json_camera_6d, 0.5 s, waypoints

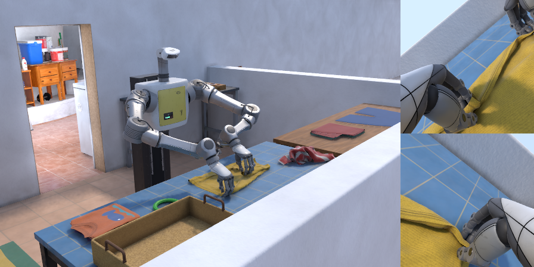R 120 278 1869, 3 96 28, 71 18 -68, 14, tips 16 35 135, 25 66 136, 6 65 135, -11 66 131. L 235 204 2080, 15 98 11, -58 0 81, 13, tips 16 -36 134, 25 -65 136, 6 -65 135, -11 -66 131. Base. Camera 810, -3 -96 -28
{"right": {"position": [0.120, 0.278, 1.869], "rotation": [0.708, -0.218, 0.672, 0.706, 0.183, -0.684], "gripper": 0.014, "thumb": [0.016, 0.035, 0.135], "index": [0.025, 0.066, 0.136], "middle": [0.006, 0.065, 0.135], "ring": [-0.011, 0.066, 0.131]}, "left": {"position": [0.235, 0.204, 2.080], "rotation": [-0.797, 0.191, -0.573, -0.585, -0.003, 0.811], "gripper": 0.013, "thumb": [0.016, -0.036, 0.134], "index": [0.025, -0.065, 0.136], "middle": [0.006, -0.065, 0.135], "ring": [-0.011, -0.066, 0.131]}, "base": [0.000, 0.000, 0.000]}

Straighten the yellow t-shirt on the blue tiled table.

{"right": {"position": [0.118, 0.278, 1.872], "rotation": [0.708, -0.218, 0.672, 0.706, 0.183, -0.684], "gripper": 0.000, "thumb": [0.018, 0.045, 0.135], "index": [0.025, 0.055, 0.136], "middle": [0.007, 0.055, 0.136], "ring": [-0.011, 0.056, 0.131]}, "left": {"position": [0.236, 0.205, 2.080], "rotation": [-0.797, 0.192, -0.573, -0.584, -0.001, 0.812], "gripper": 0.000, "thumb": [0.018, -0.044, 0.135], "index": [0.025, -0.053, 0.136], "middle": [0.006, -0.055, 0.136], "ring": [-0.011, -0.055, 0.132]}, "base": [0.000, 0.000, 0.000]}
